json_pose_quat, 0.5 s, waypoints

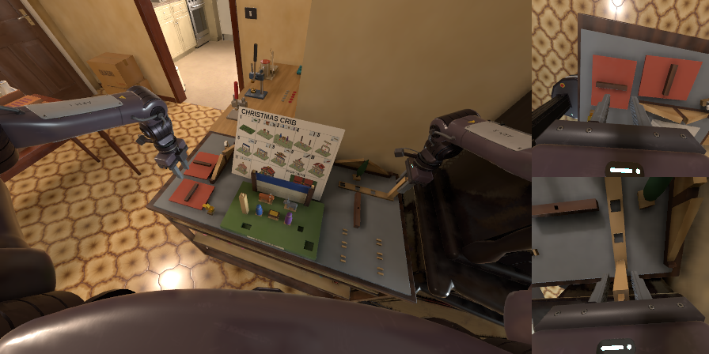R 566 -492 105, 0 0 -100, 97 -26 0, 38. L 544 359 144, 0 0 -100, 99 -17 0, 36. Base. Head 4 52. Camera 132 5 674, 61 5 -79, 7 -100 0
{"right": {"position": [0.566, -0.492, 0.105], "rotation": [0.003, -0.792, -0.610, 0.000], "gripper": 0.038}, "left": {"position": [0.544, 0.359, 0.144], "rotation": [0.001, 0.764, 0.645, -0.002], "gripper": 0.036}, "base": [0.000, 0.000, 0.000], "head": [0.074, 0.911]}

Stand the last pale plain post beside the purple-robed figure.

{"right": {"position": [0.566, -0.493, 0.105], "rotation": [-0.002, -0.795, -0.606, 0.002], "gripper": 0.000}, "left": {"position": [0.544, 0.359, 0.143]}}
